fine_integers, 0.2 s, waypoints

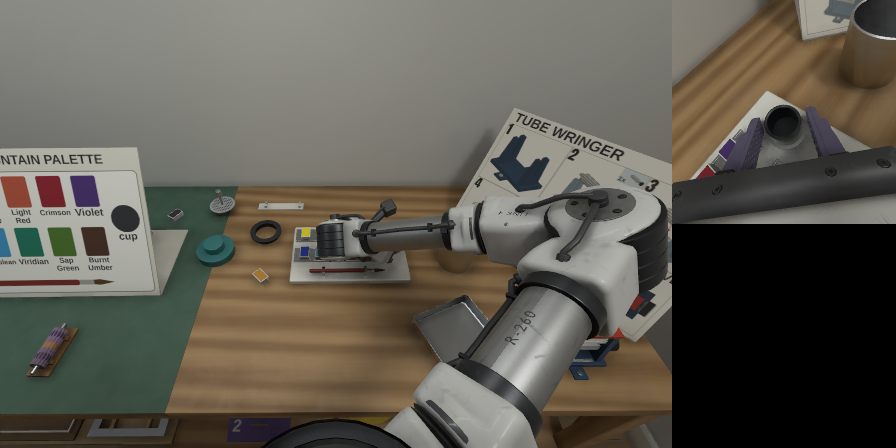R 765 -124 37, 57 -56 -60, -70 -71 0, 51. Base. Head 0 45. Camera 252 0 598, 71 0 -71, 0 -100 0
76511,-12447,3703,23566,-9596,11677,5054,0,0,0,1,7837

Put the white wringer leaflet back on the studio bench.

76408,-12544,6318,23582,-9593,11653,5054,21,26,-2,0,7830
